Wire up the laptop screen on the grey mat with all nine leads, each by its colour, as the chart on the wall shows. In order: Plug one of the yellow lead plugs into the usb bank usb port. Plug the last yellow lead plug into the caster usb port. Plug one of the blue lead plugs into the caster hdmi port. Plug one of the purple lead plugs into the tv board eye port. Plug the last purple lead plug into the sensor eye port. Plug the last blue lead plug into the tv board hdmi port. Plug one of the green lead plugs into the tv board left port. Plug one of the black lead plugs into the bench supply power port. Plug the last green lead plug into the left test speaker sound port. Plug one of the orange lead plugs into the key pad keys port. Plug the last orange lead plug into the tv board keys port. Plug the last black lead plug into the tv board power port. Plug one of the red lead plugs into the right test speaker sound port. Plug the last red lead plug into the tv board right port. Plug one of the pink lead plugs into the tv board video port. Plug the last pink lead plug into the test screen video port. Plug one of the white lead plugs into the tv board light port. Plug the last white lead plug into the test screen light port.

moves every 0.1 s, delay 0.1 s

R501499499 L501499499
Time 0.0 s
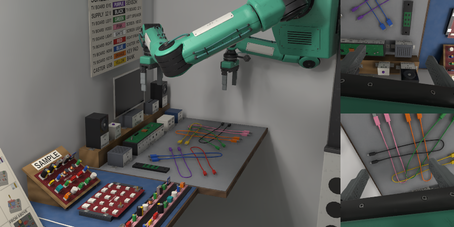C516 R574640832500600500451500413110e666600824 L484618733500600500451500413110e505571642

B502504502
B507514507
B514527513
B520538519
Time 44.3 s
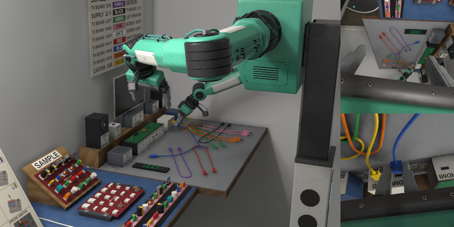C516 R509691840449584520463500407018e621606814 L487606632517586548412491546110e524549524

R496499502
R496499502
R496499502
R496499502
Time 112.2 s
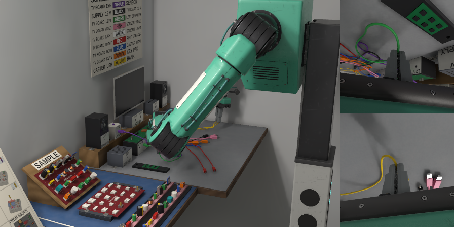C516 R564690844494600497553500415002e632570828 L492686733494581559401500489003e502628607

R519518506502508498500
R512511503
R505503500501502499500
hold
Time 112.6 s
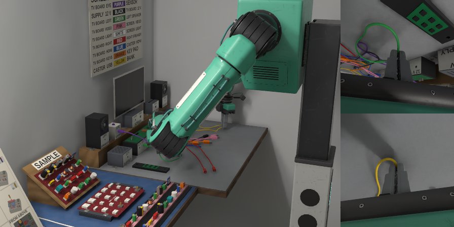C516 R571697847497600499545501411002e632572827 L492686733494581559401500489003e502628607

R500499498500500500500
hold
hold
R500498499500500500513
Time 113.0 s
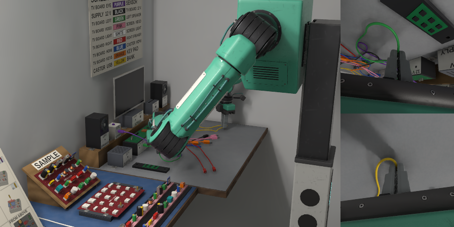C516 R571697847497600499544500410002e632573827 L492686733494581559401500489003e502628607

hold
hold
R501499499
R501497499500500500507
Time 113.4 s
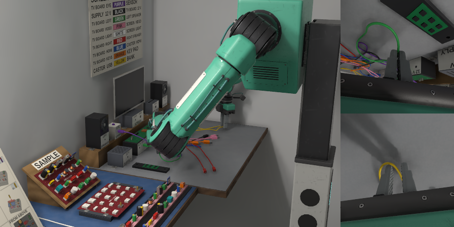C516 R571697847497600499544500410015e632573827 L492686733494581559401500489003e502628607

R501487499
R499474497500501500508
R492465488500506500500
R484461476500513500504
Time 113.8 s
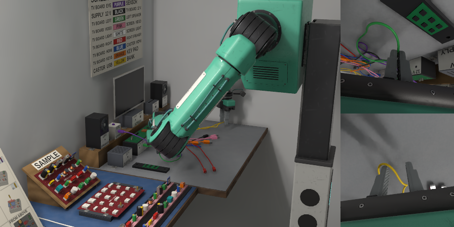C516 R570690846497600499542500409030e634569827 L492686733494581559401500489003e502628607

R476466466500519499500
R470473459500523499505
R467477456500525499500
R468477456500526499504
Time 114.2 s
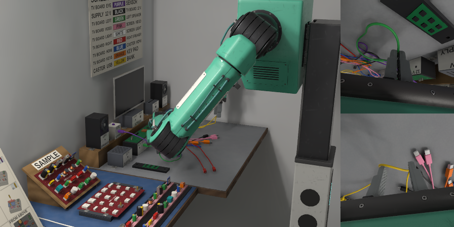C516 R558676831498600500514500401039e635564828 L492686732494581559401500489003e502628607

R469478455499526499500e484513501
R469478455499526500504e480514501
R469477457500525500500
R471479459500523499500
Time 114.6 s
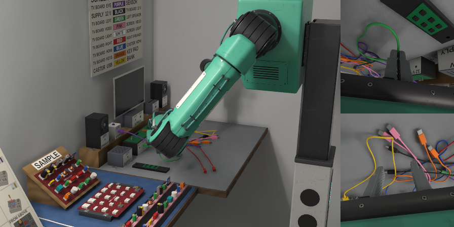C516 R544666813499600501475500403047e628569828 L492686733494581559401500489003e502627607

R476483466499519499500
R484488477499514500500
R492493488
R498497495500502500503
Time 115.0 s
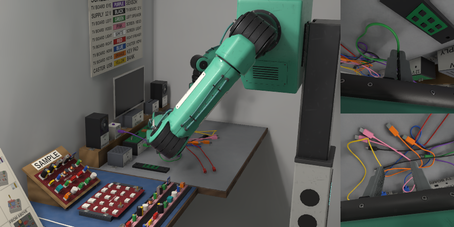C516 R535660800499600500451500413047e620576828 L492686733494581559401500489003e502627607

hold
R501499499
hold
hold
L499498491499500500500
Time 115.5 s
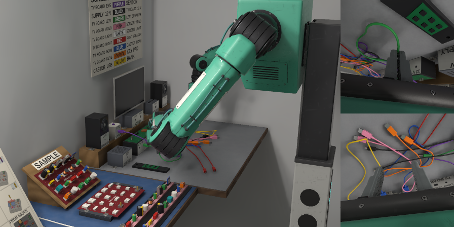C516 R534660800500600500451500413050e619577828 L492686733494581559401500489003e502627607

L497497482499501500500e493493487
L496498478499502500500e492491483
L496498478499502500500e494491484
L496498477498502500500
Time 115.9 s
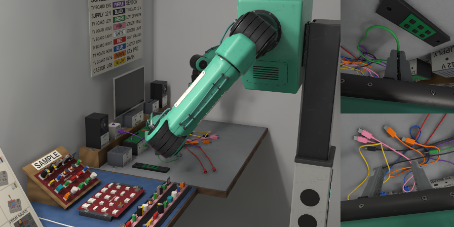C516 R534660800500600500451500413050e619577828 L490686726495582558400500491003e500625602

L496497477
L497496477499501500500
L497495476498502500500
L496495475498502500500
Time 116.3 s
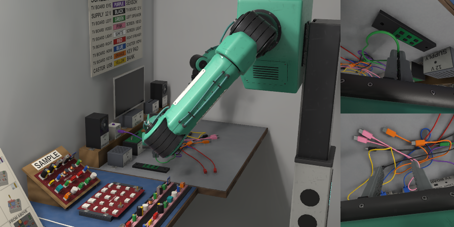C516 R534660800500600500451500413050e619577828 L488685716496583556400500493003e499622594

L496494476498502500500
L496493475498502500500
L496492474498502500500
L497492474498501499500
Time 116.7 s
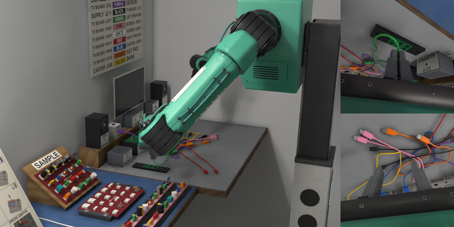C516 R534660800500600500451500413050e619577828 L486682706498585553400500496003e497617586

L497492475498501499500
L497492477498502500500
L497494480498502500500
L498496487
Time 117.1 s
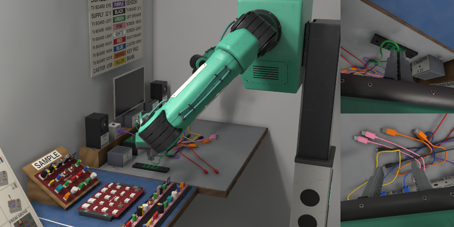C516 R534660800500600500451500413050e619577828 L484679696499586551400500499003e496612577

hold
hold
hold
L501499499
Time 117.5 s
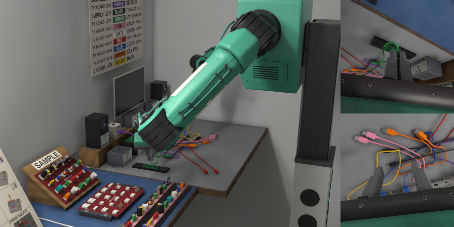C516 R534660800500600500451500413050e619577828 L484679694500586550400500499003e496610575

hold
R500499499500502501497 L502496500499500500500
R497501499501507502500 L505488505497499500500
R495502500503513504497 L509479511495498500500
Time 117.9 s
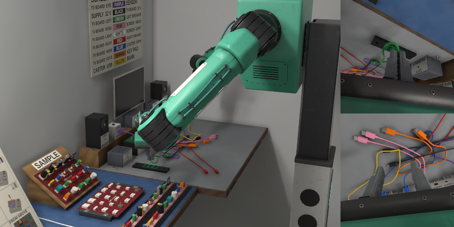C516 R534660800499600500448500414047e620577828 L484678694500587549400500499003e496610575

R492504500506520506500 L513471515493497500500
R490506501507525508496 L515466518492496500500
R489506501508527508500 L516466518491496499500e483498532
R489505502510528507496 L516466519491496499500e482496536
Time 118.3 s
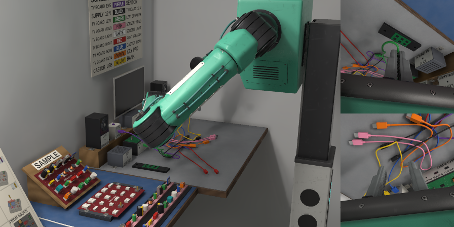C516 R530662801491599511424500435040e619580827 L490665701497592540400500494003e492610584

R489505502511529506500 L518466519492495499500
R490506502511529505496 L520467518492495499500
R491507502511529504500 L523469518491495499500
R492508503512528503496e474525488 L526472518491494498500
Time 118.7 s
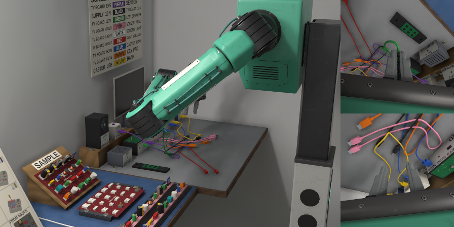C516 R525665802492595530404500474032e613589824 L498650709496596527401500486003e486609600

R493510503512528501500 L528476518491493498500
R494515504511526500500 L530485514492493498500
R497527507509521500500 L530505504495492499500
R500533509507515499500 L528524495498491499500
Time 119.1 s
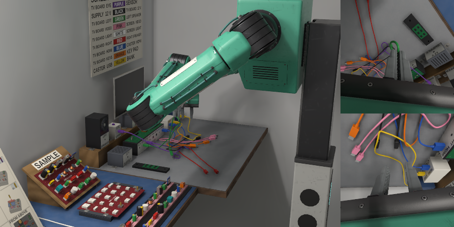C516 R522672805506589546401500514028e602600818 L510643717496599514403499476003e484610620

R502529507 L525533490499492499500
R502519504501501500497 L521537487500493500500
R502510502 L519538487501493500500e516517485
R500502500500500501500 L518537488501494500500e515515485
